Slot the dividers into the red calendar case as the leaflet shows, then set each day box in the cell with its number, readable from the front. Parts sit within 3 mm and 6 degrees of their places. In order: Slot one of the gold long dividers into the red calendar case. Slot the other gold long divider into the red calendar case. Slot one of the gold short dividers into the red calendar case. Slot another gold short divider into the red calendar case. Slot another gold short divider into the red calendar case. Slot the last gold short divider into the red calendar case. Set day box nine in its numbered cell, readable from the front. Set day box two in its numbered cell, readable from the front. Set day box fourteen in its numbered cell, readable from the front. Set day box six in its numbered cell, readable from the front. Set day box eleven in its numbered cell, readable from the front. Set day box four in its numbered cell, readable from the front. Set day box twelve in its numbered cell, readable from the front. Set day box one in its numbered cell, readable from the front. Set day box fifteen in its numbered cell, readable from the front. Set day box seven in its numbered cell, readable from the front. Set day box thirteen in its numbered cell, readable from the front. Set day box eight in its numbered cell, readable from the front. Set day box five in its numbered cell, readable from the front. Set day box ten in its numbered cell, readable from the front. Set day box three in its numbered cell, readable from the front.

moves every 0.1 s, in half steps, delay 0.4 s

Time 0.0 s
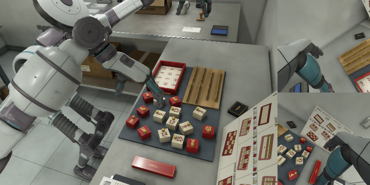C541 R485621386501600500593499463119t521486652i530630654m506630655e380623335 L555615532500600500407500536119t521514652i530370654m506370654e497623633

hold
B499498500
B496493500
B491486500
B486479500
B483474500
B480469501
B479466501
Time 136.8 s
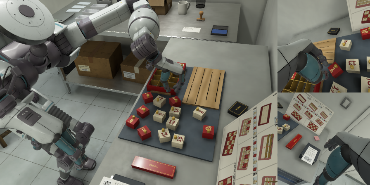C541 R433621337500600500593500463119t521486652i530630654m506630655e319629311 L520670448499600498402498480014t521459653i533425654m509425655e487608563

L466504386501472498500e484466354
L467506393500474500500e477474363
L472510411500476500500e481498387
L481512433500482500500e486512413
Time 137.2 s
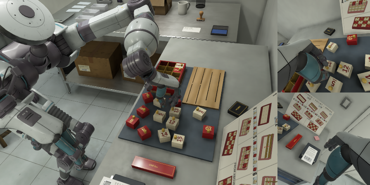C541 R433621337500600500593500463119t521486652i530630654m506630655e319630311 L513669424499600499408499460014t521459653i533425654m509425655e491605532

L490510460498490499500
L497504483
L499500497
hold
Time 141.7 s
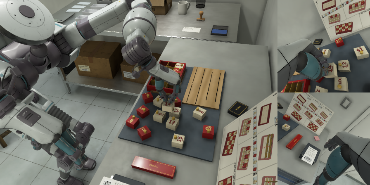C541 R432621337500600500593500463119t521486652i530630654m506630655e319630311 L515663430500600500401500510000t522451653i534432654m509432655e488601549

L531500597498564504500e452550604
L530500594498562504500e459548580
L530500594498562504500e465542563
Re503502499 L530502594498562504500e469538550
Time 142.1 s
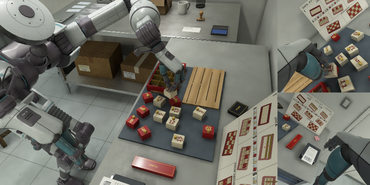C541 R433621337500600500593500463119t521486652i530630654m506630655e319630311 L521663452500600501417500556000t522451653i533432654m509432655e480611581

L530502594499562502500e479534534
L525512586501556503500e488530521
L522516569501546503500e496520509
L514522545501532503500e501514503
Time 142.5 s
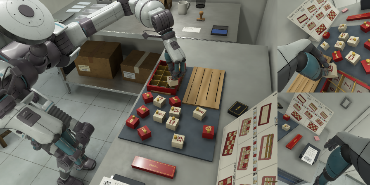C541 R433621337500600500593500463119t521486652i530630654m506630655e318629312 L527663472499600501451499587000t522451653i533432654m509432655e471620599

L507520521501516503500
L504512506501506503500
L501504503t500494498i500502499
Lm500505498
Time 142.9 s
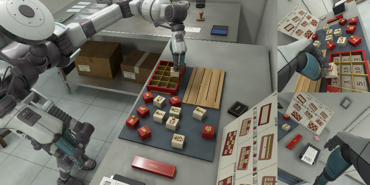C541 R433621337500600500593500463119t521486652i530630654m506630655e319630311 L532665491500600501491499600000t522451653i533432654m509432655e467627605

L500500500502500501500
hold
Li499502500
L500500500499506497500
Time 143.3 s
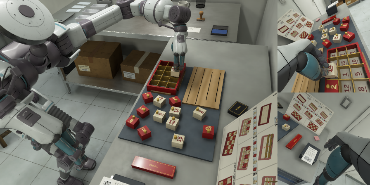C541 R433621337500600500593500463119t521486652i530630654m506630655e319629311 L533667493499600501496499600000t522452653i533432654m509432655e467628605

L500500500501512494500
L500504500501512494500
L500508500
L500512500
